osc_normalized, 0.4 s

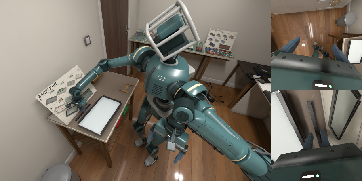R 547 -313 38, 0 0 -100, 64 -77 0, 26. L 302 330 386, 22 10 -97, 38 -92 0, 110. Base. Camera 512 431 884, -39 -61 -69, -87 49 5

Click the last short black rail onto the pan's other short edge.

[-0.005, 0.001, -0.120, 0.000, 0.000, 0.000, 0.53, 0.000, 0.000, 0.000, 0.000, 0.000, 0.000, -1.00, 0.000, 0.000, 0.000]
